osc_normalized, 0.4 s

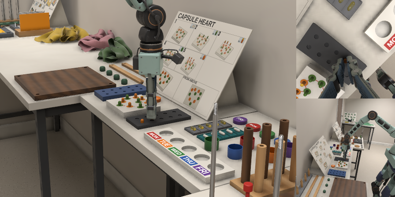R 541 -195 40, 1 -1 -100, -64 -77 0, 9. Base. Camera -197 -1340 535, 51 80 -32, 84 -54 0

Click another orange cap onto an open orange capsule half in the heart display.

[0.059, 0.153, 0.153, 0.000, -0.002, -0.041, 1.00, 0.000, 0.000, 0.000]
